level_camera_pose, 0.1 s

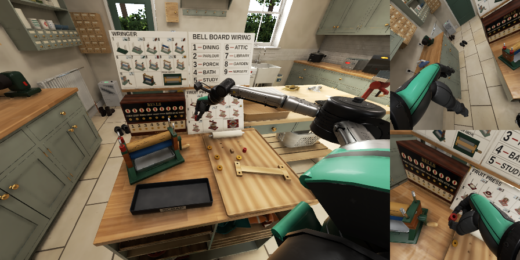R 16 340 576, -31 95 -7, -27 -1 96, 6, tips 15 32 124, 16 61 125, 7 45 63, -10 43 56, -22 42 51. L -494 68 101, 0 100 0, 49 0 -87, 96, tips 15 12 123, 21 -106 124, 4 -106 125, -13 -107 122, -28 -104 102. Base. Head -29 35. Camera 573, 1 59 81, 100 -1 0
R504585394469595493473499596006t500500500i500500500m500500500r500500500l500500500 L377517275500600500549500413096t500500500i500500500m500500500r500500500l500500500 B500500500 E500500

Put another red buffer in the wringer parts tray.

R516592392468595496486499599000t501513496i502487495l501500500
